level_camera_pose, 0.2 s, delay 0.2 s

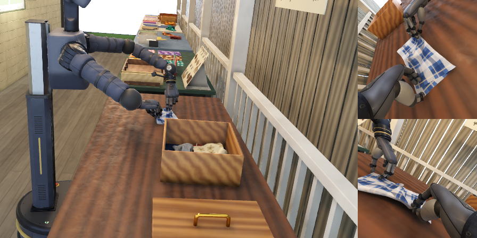R -67 658 1902, 43 85 30, 85 -49 17, 0, tips 13 38 124, 24 47 125, 7 50 125, -10 42 56, -22 42 51. L -14 667 2111, -3 99 15, -19 -15 97, 28, tips 15 -26 124, 24 -71 126, 6 -69 126, -10 -40 66, -22 -39 59. Base. Camera 686, 3 33 94, 100 -8 0
R483665725543585530585451517000t500500500i500500500m500500500r500500500l500500500 L496667778497599515481485597028t500500500i500500500m500500500r500500500l500500500 B500500500

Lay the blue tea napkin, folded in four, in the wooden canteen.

R483665726543585530585451517000t504519493i497493497m499492496l501499501 L496668780497599515481484597026i500505500m500501500
